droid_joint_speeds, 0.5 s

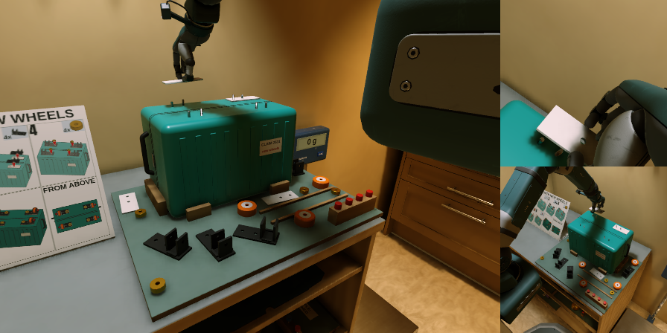R joints 3 49 87 7 10, 734 -19 302, 2 11 -99, 98 -20 0, 21, tips 17 21 107, 17 71 108, 6 44 68. Torso joints 853. Base. Camera 57 334 399, 69 -60 -41, -65 -76 1

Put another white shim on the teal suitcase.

[-0.02, 0.03, -0.02, -0.01, -0.01, 0.81, 0.000, 0.000, 0.000, 0.000, 0.000, 0.000, 0.000, 0.000, 0.000, 0.000, 0.000, 0.000, 0.000]
